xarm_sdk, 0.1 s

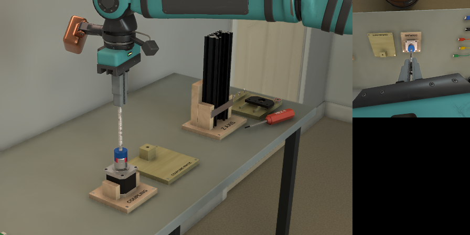R 538 357 1000, 0 0 -100, -59 81 0, 7. Camera -540 871 1476, 78 -48 -40, -51 -86 2
arm.set_servo_cartesian([538.2, 356.5, 1000.1, 179.9, 0.0, -144.0])
arm.set_gripper_position(53)

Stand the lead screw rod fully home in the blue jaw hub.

arm.set_servo_cartesian([538.3, 356.6, 993.9, 179.9, -0.1, -144.0])
arm.set_gripper_position(0)
